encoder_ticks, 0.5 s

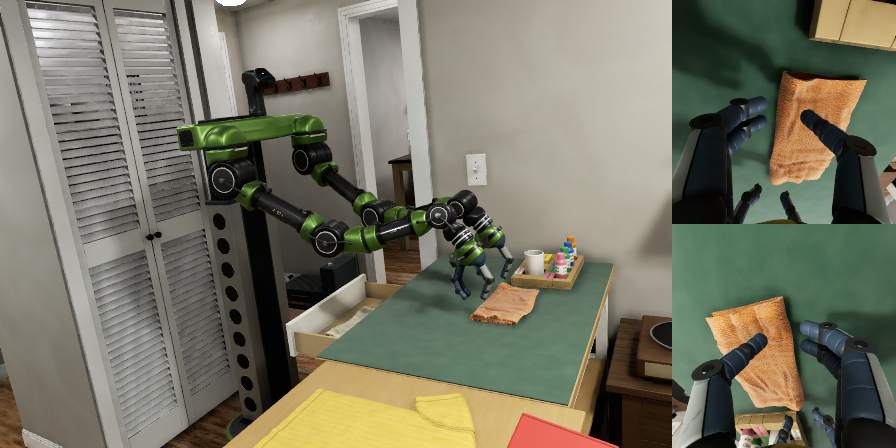R joints -13 50 55 -16 -65 -157, 796 -78 886, 6 -1 -100, -99 15 -6, 36, tips 0 -27 145, 12 26 146, -12 26 146. L joints -12 50 55 -11 -63 -166, 802 93 886, 7 1 -100, 100 2 7, 36, tips 0 27 145, 12 -26 146, -12 -26 146. Torso joints 516. Base. Camera 1269 -1411 1437, -55 81 -22, 83 54 -12
1899,2618,2677,1867,1310,264,36,0,-27,145,12,26,146,-12,26,146,1909,2623,2671,1925,1335,159,36,0,27,145,12,-26,146,-12,-26,146,516,0,0,2048

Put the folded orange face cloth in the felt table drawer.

1899,2628,2655,1865,1325,268,37,0,-27,145,12,26,146,-12,26,146,1910,2637,2642,1925,1350,162,37,0,27,145,12,-27,146,-12,-27,146,516,0,0,2048
